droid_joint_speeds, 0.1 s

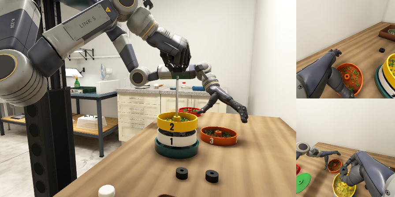R joints 36 37 -65 114 32 -75 60, 473 -2 271, 0 59 -81, 100 0 0, 14, tips 15 26 124, 15 65 125, 7 45 63, -10 43 56, -22 42 50. L joints 16 33 -14 58 47 -66 -21, 597 137 80, -14 -45 -88, -95 31 0, 96, tips 15 37 106, 21 -130 107, 4 -130 108, -12 -131 104, -31 -125 83. Torso joints 724. Base. Camera 605 -563 268, -38 91 -16, 92 38 -1

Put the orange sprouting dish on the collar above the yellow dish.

[0.03, -0.05, -0.03, 0.01, -0.03, 0.02, -0.02, 1.00, -0.009, 0.000, -0.001, 0.000, 0.000, 0.000, 0.000, 0.000, 0.000, 0.000, 0.000, 0.000, 0.000, 0.000, 0.000, 0.00, 0.00, 0.00, 0.00, 0.00, 0.00, 0.00, 0.00, 0.000, 0.000, 0.000, 0.000, 0.000, 0.000, 0.000, 0.000, 0.000, 0.000, 0.000, 0.000, 0.000, 0.000, 0.000, 0.000, 0.000, 0.000, 0.00]
